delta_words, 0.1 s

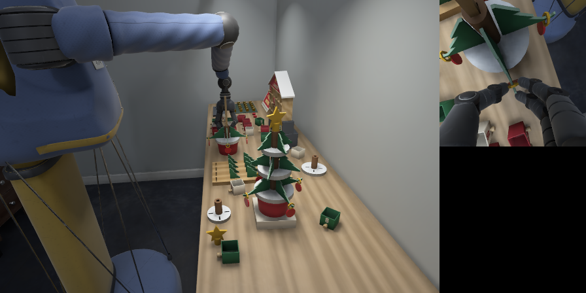R 6 523 1320, -2 99 -17, -92 5 38, 13, tips 0 -19 176, 15 19 178, -15 16 177. Base. Camera 611, -3 43 90, 100 6 0

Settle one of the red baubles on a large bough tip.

R right 0 close 4t500503499i500497499m500501500 B500500500
